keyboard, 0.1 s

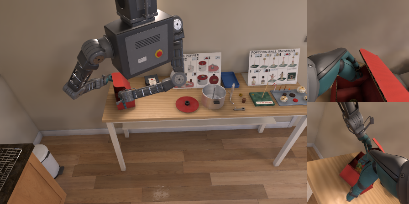R -298 1092 1172, -10 97 22, -45 -24 86, 96, tips 15 -12 123, 21 104 125, 4 106 125, -13 107 122. L -358 1073 1418, 83 52 20, 24 -2 -97, 0, tips 17 -39 124, 21 -53 125, 4 -50 125, -12 -47 121. Base. Camera 1221, -4 69 73, 100 6 0

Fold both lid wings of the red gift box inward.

R> a1 f4 L> a1 f3 s1 i1 l2
